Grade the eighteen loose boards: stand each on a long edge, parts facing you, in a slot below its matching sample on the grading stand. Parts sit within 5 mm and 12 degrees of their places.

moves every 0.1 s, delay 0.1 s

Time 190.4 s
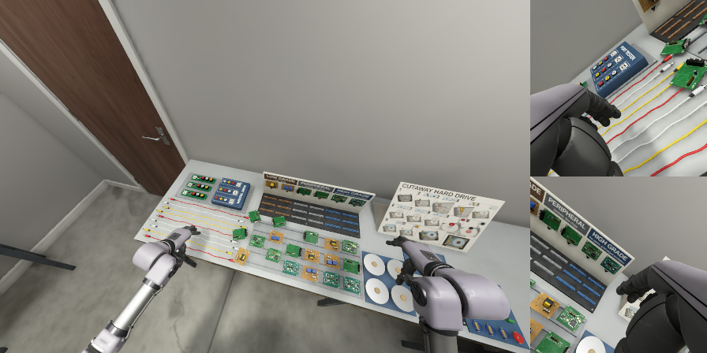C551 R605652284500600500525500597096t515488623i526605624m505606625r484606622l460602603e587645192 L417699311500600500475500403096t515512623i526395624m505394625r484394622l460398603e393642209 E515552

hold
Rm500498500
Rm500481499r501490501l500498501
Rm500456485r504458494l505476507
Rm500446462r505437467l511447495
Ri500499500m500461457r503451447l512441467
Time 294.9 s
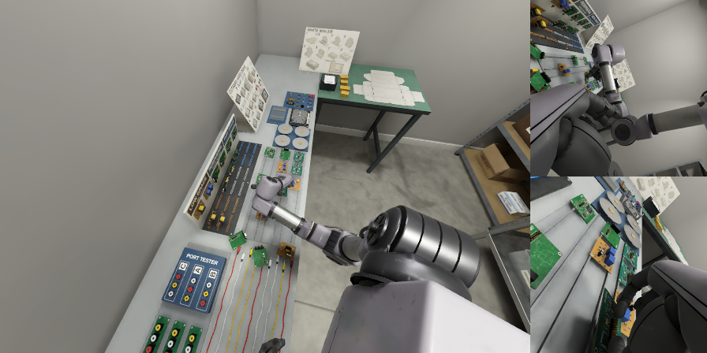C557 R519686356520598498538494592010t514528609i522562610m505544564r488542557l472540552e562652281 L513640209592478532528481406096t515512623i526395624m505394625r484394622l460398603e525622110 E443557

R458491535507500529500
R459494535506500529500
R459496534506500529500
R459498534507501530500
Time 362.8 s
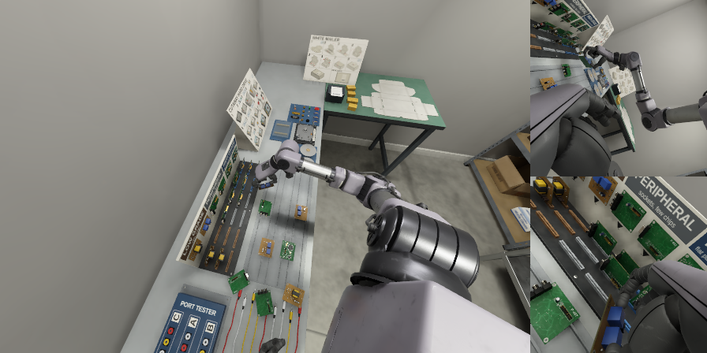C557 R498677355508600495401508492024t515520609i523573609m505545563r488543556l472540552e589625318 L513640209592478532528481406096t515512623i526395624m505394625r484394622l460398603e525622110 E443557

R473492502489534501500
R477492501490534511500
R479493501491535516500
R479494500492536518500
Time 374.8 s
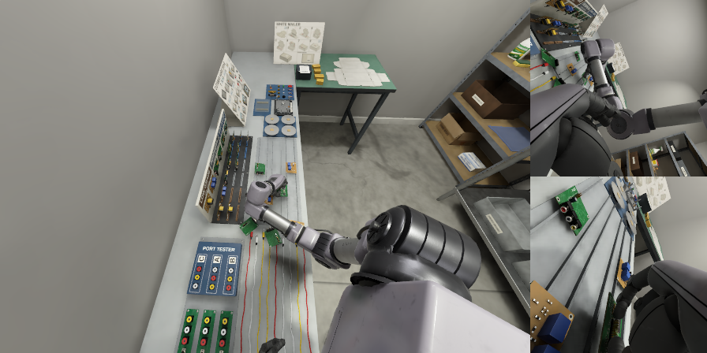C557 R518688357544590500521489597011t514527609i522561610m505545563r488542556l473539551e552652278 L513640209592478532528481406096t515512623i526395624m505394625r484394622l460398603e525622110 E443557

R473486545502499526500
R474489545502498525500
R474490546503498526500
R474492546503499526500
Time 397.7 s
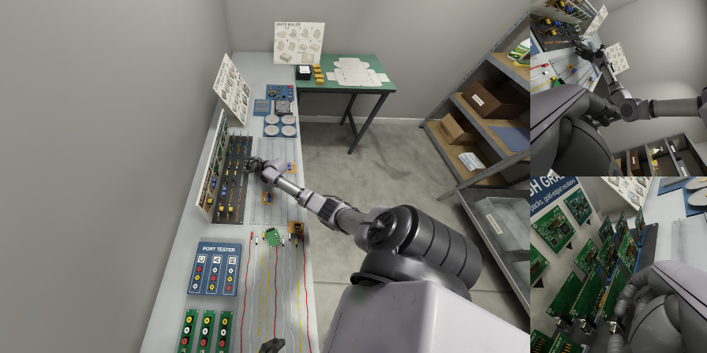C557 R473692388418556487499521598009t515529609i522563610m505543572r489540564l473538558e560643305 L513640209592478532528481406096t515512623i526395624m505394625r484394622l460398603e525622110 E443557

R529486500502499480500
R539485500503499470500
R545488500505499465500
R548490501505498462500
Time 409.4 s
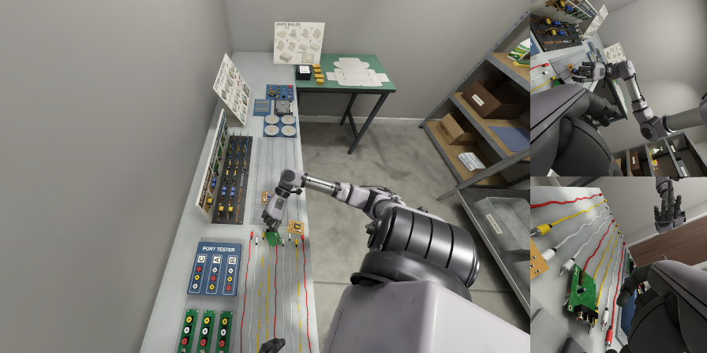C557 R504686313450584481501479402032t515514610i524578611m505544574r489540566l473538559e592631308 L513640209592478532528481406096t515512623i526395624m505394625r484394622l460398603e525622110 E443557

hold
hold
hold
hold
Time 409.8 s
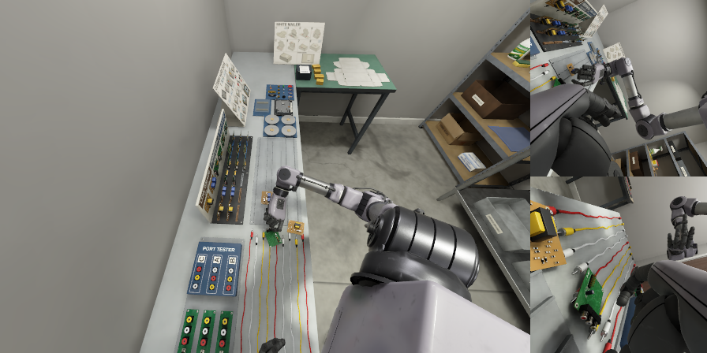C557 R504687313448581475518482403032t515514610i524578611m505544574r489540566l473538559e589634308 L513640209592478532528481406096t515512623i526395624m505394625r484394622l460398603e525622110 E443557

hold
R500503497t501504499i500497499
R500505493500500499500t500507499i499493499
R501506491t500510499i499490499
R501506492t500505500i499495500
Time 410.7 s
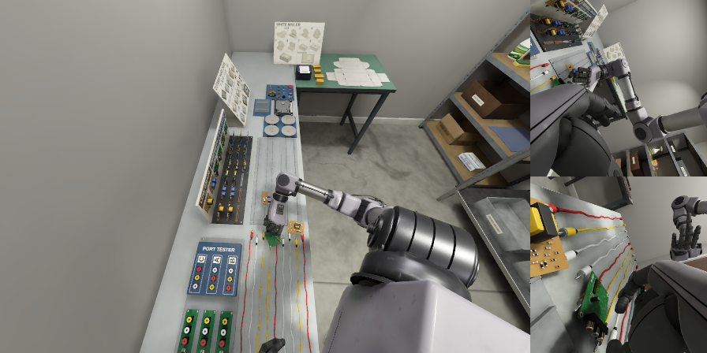C557 R505691308449582474518481404016t515524609i523567610m505544574r489540566l473538559e587637303 L513640209592478532528481406096t515512623i526395624m505394625r484394622l460398603e525622110 E443557

R500515499
R500512500t501501499i500497499r500500499
Rt500500499i500501500r500501500
R500502500i500499500r500501500
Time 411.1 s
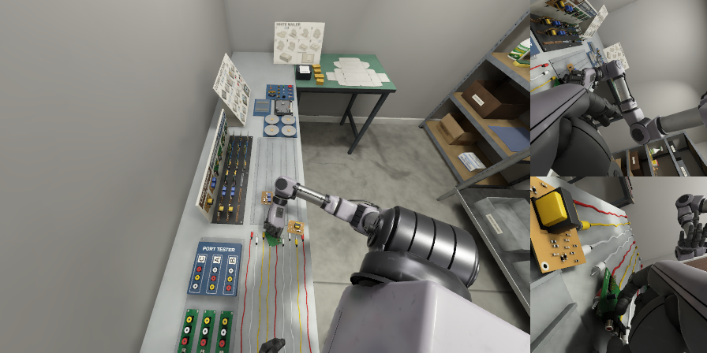C557 R505697307449582474518480404013t515526609i522565609m505544574r489540566l473538559e585640299 L513640209592478532528481406096t515512623i526395624m505394625r484394622l460398603e525622110 E443557

Rt500502500i500501500r500500501
R500500500
Ri500501500
hold
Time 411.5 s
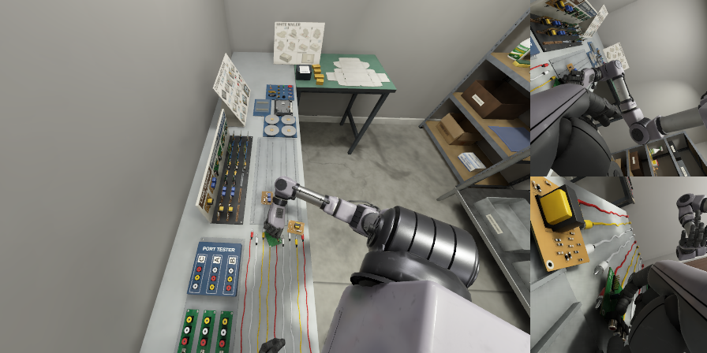C557 R505698307449582474518481404012t516527608i523565609m505544574r489540566l473538559e584641299 L513640209592478532528481406096t515512623i526395624m505394625r484394622l460398603e525622110 E443557

Ri500499500
Rt500504500i500495500
hold
Rt500504500i500495500
Ri500495500
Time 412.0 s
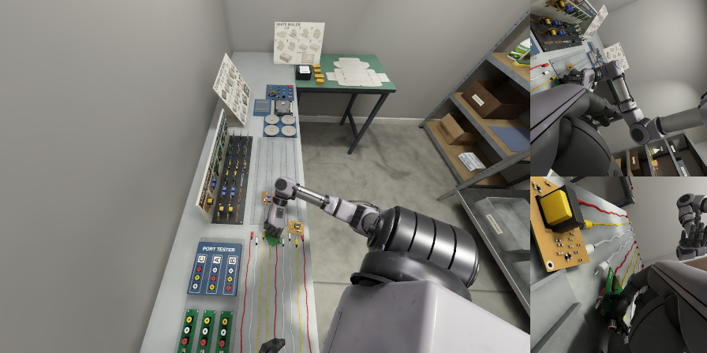C557 R505698307449582474518481404007t516530608i522561609m505544574r489540567l473538559e585641299 L513640209592478532528481406096t515512623i526395624m505394625r484394622l460398603e525622110 E443557

Rt500502500i500495500
Rt500499499i500499499r500500499
Rt501503498i500497498m500500498r500500498l500500499
Rt501507496i500495496m500500497r500500497l500500497
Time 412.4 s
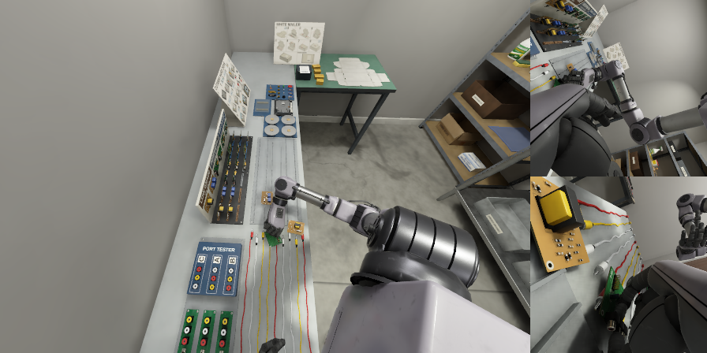C557 R505698307450582474518481404005t516531609i522558610m505544574r489540566l473538559e585641299 L513640209592478532528481406096t515512623i526395624m505394625r484394622l460398603e525622110 E443557

Rt501505498i500497498m500500497r500500497
Rt500502500i500499500m500500497r500500497l500500498
Rt500501500m500500497r500500497l500500498
Rt500503499i500497499m500500497r500500497l500500498
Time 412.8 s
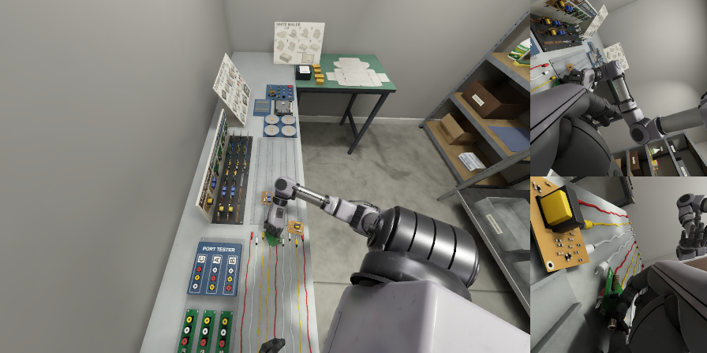C557 R505698307449582474518481404004t516532607i522558609m505544570r489540563l473538556e585641299 L513640209592478532528481406096t515512623i526395624m505394625r484394622l460398603e525622110 E443557

Ri500496499m500500497r500500497l500501498
hold
Rt501504499m500501498r500501499l500501499
R500496500
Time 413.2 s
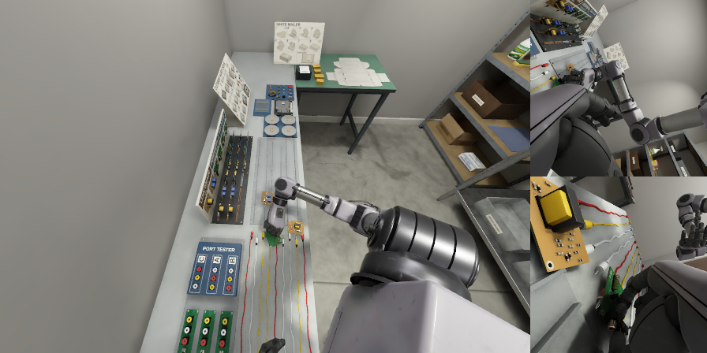C557 R505698307449582474518481404004t515532608i522557609m505544566r489540559l473539554e585641299 L513640209592478532528481406096t515512623i526395624m505394625r484394622l460398603e525622110 E443557

R500491501500501500500
R500490505498510496500
R501491510496520491500
R502491516495529487500i500496497r500501499l500500499
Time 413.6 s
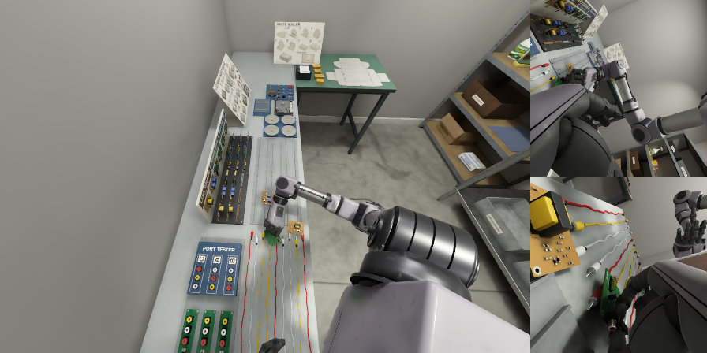C557 R504695308450583476512479403004t515532608i522558610m505545565r488541559l473539553e587638301 L513640209592478532528481406096t515512623i526395624m505394625r484394622l460398603e525622110 E443557

R501490520494536485500t501505499i500495497m500500499l500501499
R499491522493539484500i499494497m500500498r500501498l500501498
R498492522493539484500t501507498
R497492522493540483500i499493496
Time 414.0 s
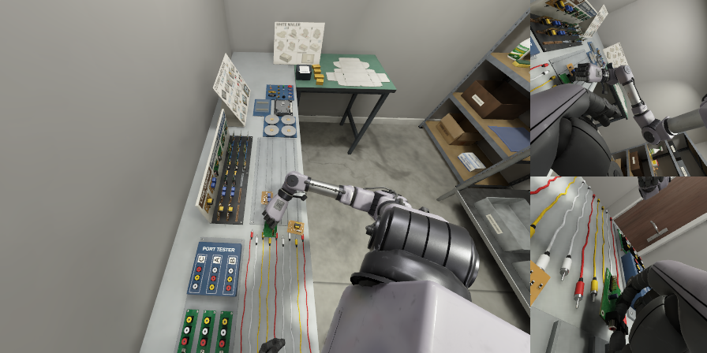C557 R505691317462592491459474412004t515532608i522557609m505545564r488542557l472540552e598629307 L513640209592478532528481406096t515512623i526395624m505394625r484394622l460398603e525622110 E443557

R496492522493540484500t502508497i500492496
R495492520493539484500i499492495
R493492519494539484500m500500499r500501499
R491492519494539484500
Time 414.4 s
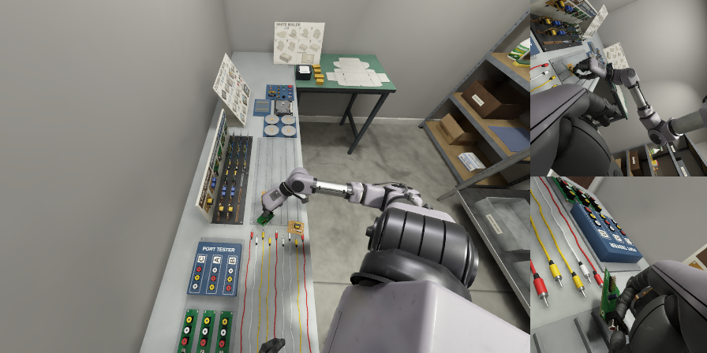C557 R504687327487599496409486461003t515533608i522557610m505545563r488542556l472540551e603625306 L513640209592478532528481406096t515512623i526395624m505394625r484394622l460398603e525622110 E443557

R490492519494539483500
R489492520494539483500
R487492520494540484500
R486494522492538493500
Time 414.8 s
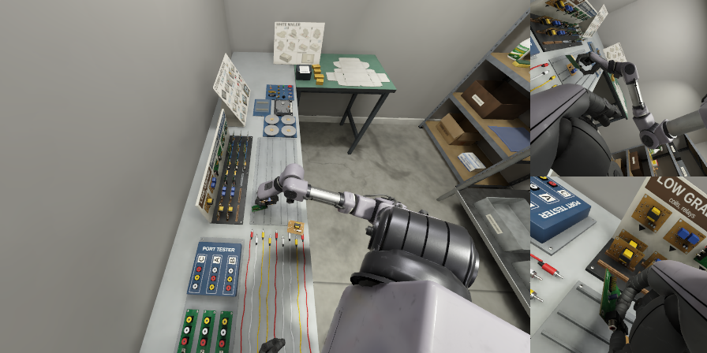C557 R501684334505599489401506512003t515533608i522557609m505545562r488543556l472540551e595635301 L513640209592478532528481406096t515512623i526395624m505394625r484394622l460398603e525622110 E443557

R486497524491537505500
R487500526492536514500
R485502526492536520500
R482503525492536523500
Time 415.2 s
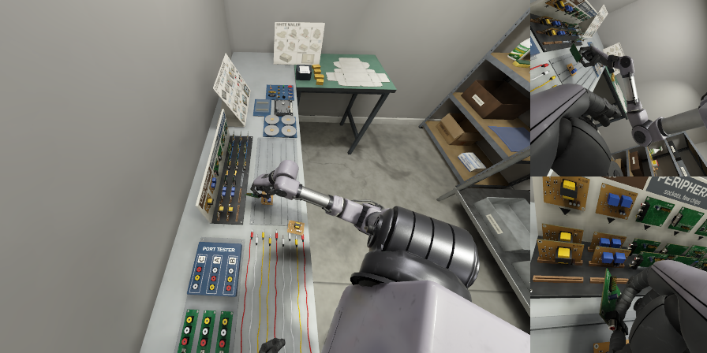C557 R493683345486596474426507567003t515533608i522557609m505545562r488543556l472540551e589639298 L513640209592478532528481406096t515512623i526395624m505394625r484394622l460398603e525622110 E443557

R481504525492536524500
R480504524493536523500
R479503522493536523500
R479503520493536523500
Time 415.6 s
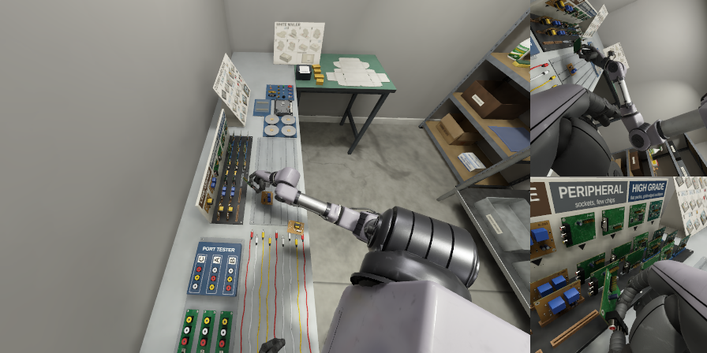C557 R485683355447583480464499593003t515533608i522557609m505545562r488543556l472540551e585643292 L513640209592478532528481406096t515512623i526395624m505394625r484394622l460398603e525622110 E443557

R479504518493535522500
R482503511494530520500
R486503506495524516500
R492502502497515510500
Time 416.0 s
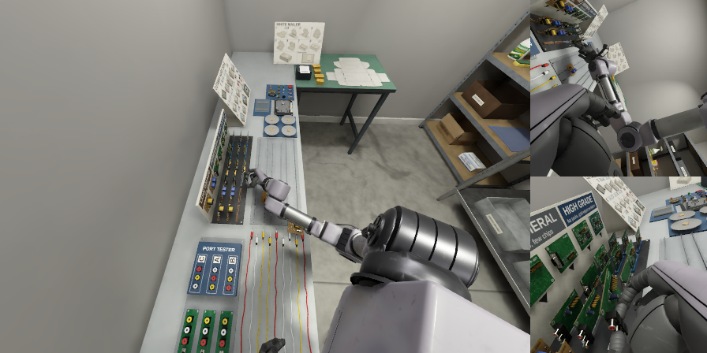C557 R475683364419557509516507598003t515533608i522557609m505545562r488543556l472540551e568651279 L513640209592478532528481406096t515512623i526395624m505394625r484394622l460398603e525622110 E443557

R496501501499506504500t502505498i500494497
Rt502503499i500496498
R500500500m500500501r500499501
R500500500m500500502r500499502l500500501
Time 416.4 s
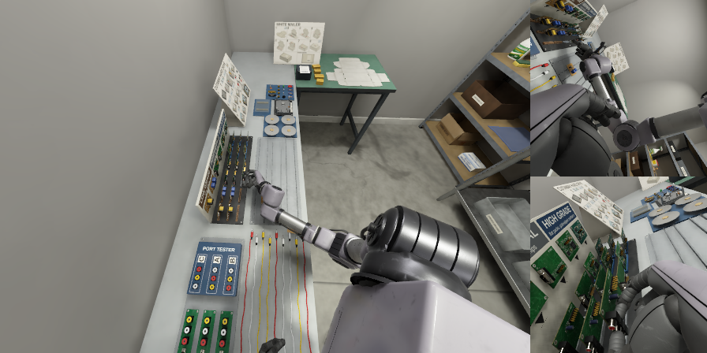C557 R473684365416552516525510596004t516532608i522557610m505545562r488543556l472540551e566652278 L513640209592478532528481406096t515512623i526395624m505394625r484394622l460398603e525622110 E443557

R496508502502500497500
R491517503503500494500
R491518502502500496500
R496514500
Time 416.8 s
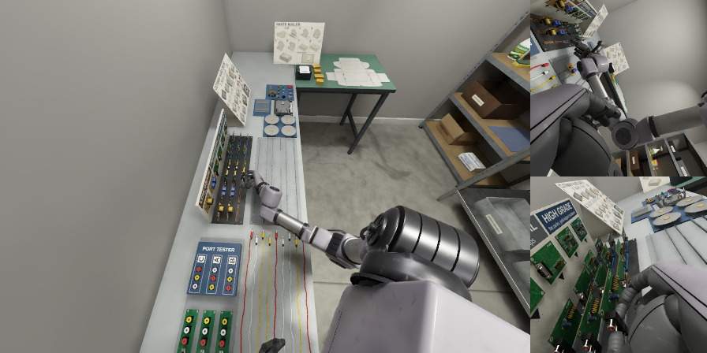C557 R471687366419556517525507597004t516532608i522557610m505545564r488542557l472540552e563652278 L513640209592478532528481406096t515512623i526395624m505394625r484394622l460398603e525622110 E443557

R500511498
R500509497
R499505500496500500500
R500503502492500500500
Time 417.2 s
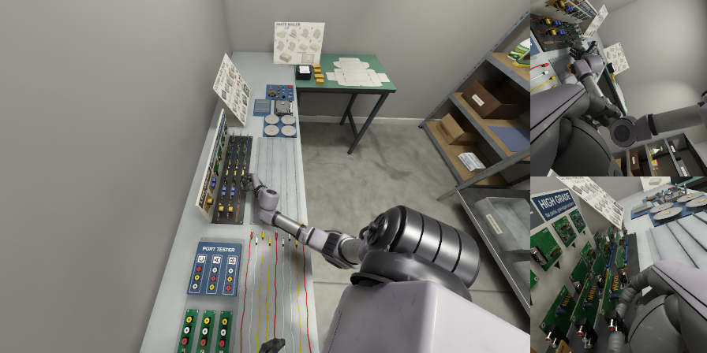C557 R470693365419556517525506597004t516532608i522557610m505545564r488542557l472540552e561652278 L513640209592478532528481406096t515512623i526395624m505394625r484394622l460398603e525622110 E443557

R500501502494499500500t500504499m500500501
hold
hold
hold
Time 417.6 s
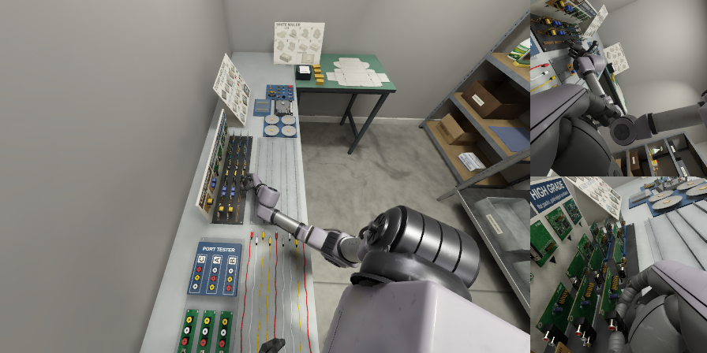C557 R470694365419557512524514596004t516532608i522557609m505545565r488542557l472540552e560652279 L513640209592478532528481406096t515512623i526395624m505394625r484394622l460398603e525622110 E443557

Rt501503499i500497498
Rt500501499i500499499
Rt500499500i500501500
hold
Rt500499500i500501500
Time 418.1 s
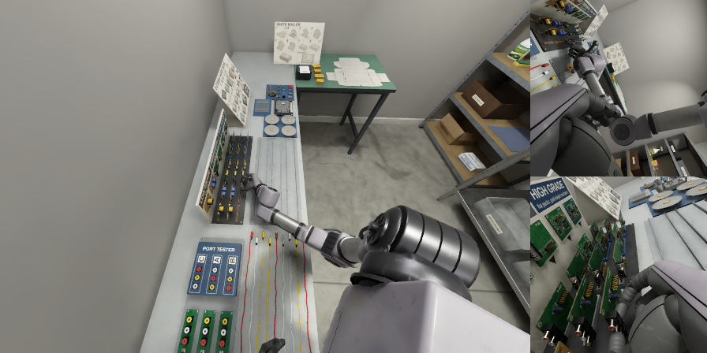C557 R470694365419558513525514596005t515531608i522558609m505545565r488542557l472540552e560652279 L513640209592478532528481406096t515512623i526395624m505394625r484394622l460398603e525622110 E443557

Rt500499500i500501500
Rt500497500i500503500
Rt500496500i500503500
Rt500498500i500504500m500500502r500499502l500499501
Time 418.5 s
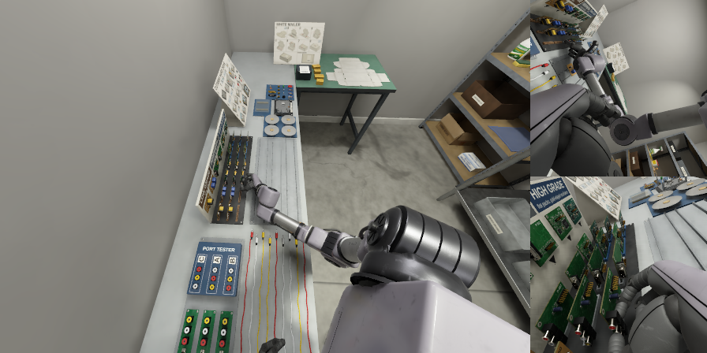C557 R470694365419558513525514596008t515529608i522560610m505545565r488542557l472540552e560652279 L513640209592478532528481406096t515512623i526395624m505394625r484394622l460398603e525622110 E443557

Rt500501500m500499505r500499505l500499504
R501500500m500500506r500499505l500498505
R508500500m500499505r500499505l500499504
R516499500m500500504r500499504l500499503
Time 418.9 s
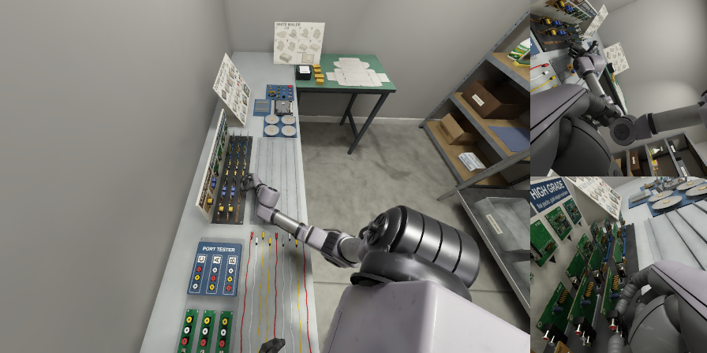C557 R470694365419558513525514596011t515528608i522564610m505544570r489541562l473539556e560652279 L513640209592478532528481406096t515512623i526395624m505394625r484394622l460398603e525622110 E443557

R521495499501494496500
R522491498503486491500m500500501l500500502
R518487498506477486500
R514488497507470482500
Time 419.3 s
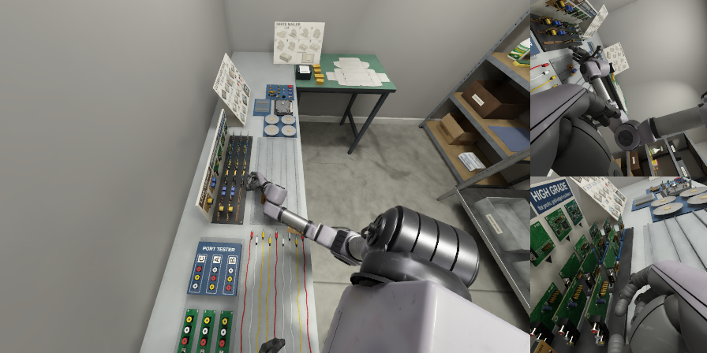C557 R478691365422562506516510598010t515529608i522564610m505544574r489540566l473538559e570651281 L513640209592478532528481406096t515512623i526395624m505394625r484394622l460398603e525622110 E443557

R514490495508467480500
R514492494509465479500
R514494494508465478500
R513494495508465478500
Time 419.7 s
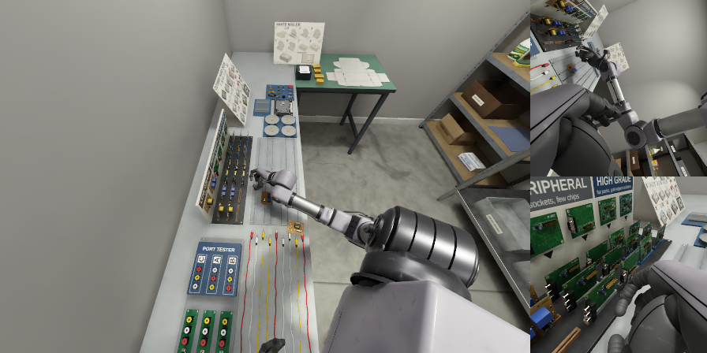C557 R485688362446583483470500595010t515529608i522564610m505544574r489540566l473538559e581644293 L513640209592478532528481406096t515512623i526395624m505394625r484394622l460398603e525622110 E443557

R512494495508465478500m500500501
R512496494508465479500
R511496494508466480500
R511497493509466481500
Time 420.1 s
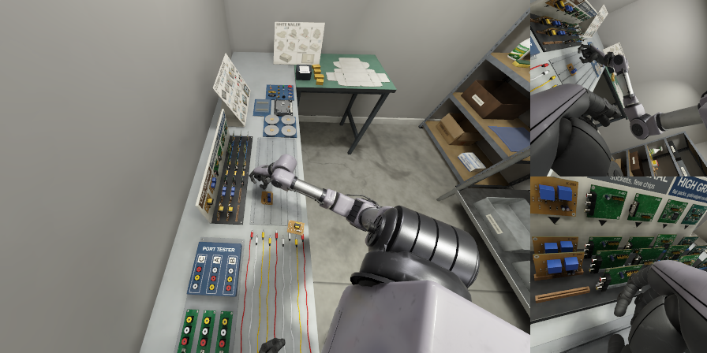C557 R493686359488597477426507567010t515529608i522564610m505544574r489540566l473538559e582639304 L513640209592478532528481406096t515512623i526395624m505394625r484394622l460398603e525622110 E443557

R511497494511465492500
R511498494512464506500
R513499495513463513500
R512499495512464515500
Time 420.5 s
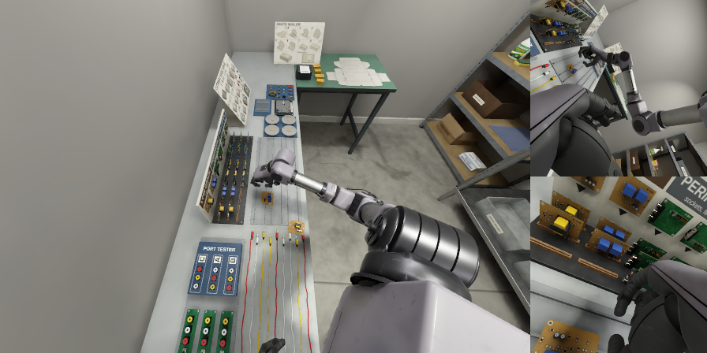C557 R498685357507600494403508522010t515529608i522564610m505544575r489540566l473538559e585635309 L513640209592478532528481406096t515512623i526395624m505394625r484394622l460398603e525622110 E443557

R510499495511464515500
R510499496511465515500
R509500497511466515500
R509500497511467514500
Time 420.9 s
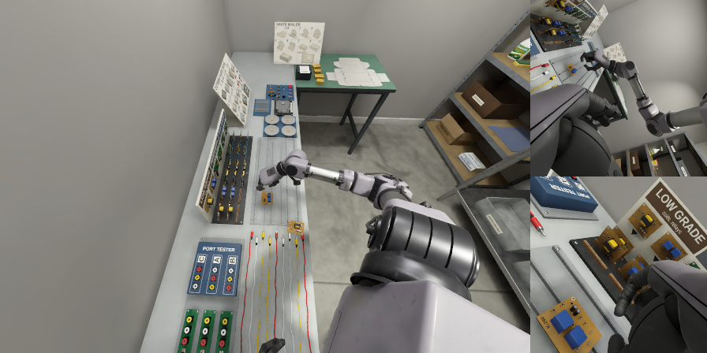C557 R502685355484598510406488467010t515529608i522564610m505544575r489540566l473538559e597621317 L513640209592478532528481406096t515512623i526395624m505394625r484394622l460398603e525622110 E443557

R508500497511466514500
R509501497511464514500
R508501498511464515500
R507502498512463515500
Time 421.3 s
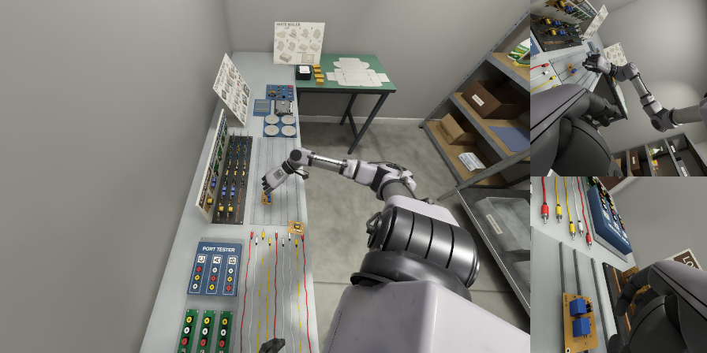C557 R505684353458590511439481423010t515529608i522564610m505544575r489540566l473538559e597616322 L513640209592478532528481406096t515512623i526395624m505394625r484394622l460398603e525622110 E443557

R505503499511466513500
R503503499510470511500
R501503500506482507500
R501502500502494502500
